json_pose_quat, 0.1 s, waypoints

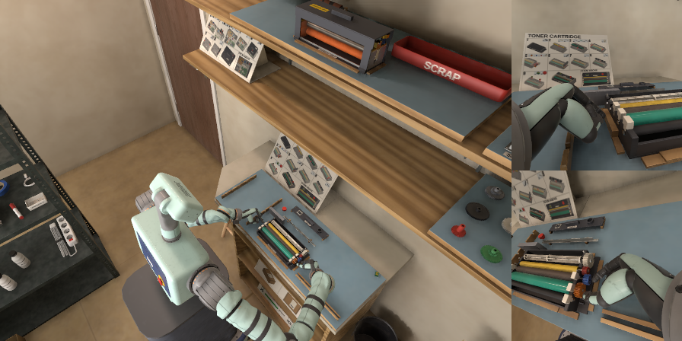R 462 -265 52, -28 82 -50, 88 0 -48, 12, tips 13 22 105, 13 57 105, 6 36 62. L 471 23 44, 32 -71 -63, -94 -20 -26, 0, tips 18 -37 68, 14 -40 105, 5 -36 63. Base. Camera -82 -678 1418, 40 54 -74, 78 -63 -3
{"right": {"position": [0.462, -0.265, 0.052], "rotation": [0.474, -0.688, -0.526, -0.161], "gripper": 0.012, "thumb": [0.013, 0.022, 0.105], "index": [0.013, 0.057, 0.105], "middle": [0.006, 0.036, 0.062]}, "left": {"position": [0.471, 0.023, 0.044], "rotation": [0.167, 0.664, -0.611, 0.397], "gripper": 0.000, "thumb": [0.018, -0.037, 0.068], "index": [0.014, -0.040, 0.105], "middle": [0.005, -0.036, 0.063]}, "base": [0.000, 0.000, 0.000]}

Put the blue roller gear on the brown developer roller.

{"right": {"position": [0.462, -0.263, 0.053], "rotation": [0.477, -0.687, -0.524, -0.160], "index": [0.013, 0.056, 0.106], "middle": [0.006, 0.037, 0.062]}, "left": {"rotation": [0.164, 0.661, -0.617, 0.393]}}
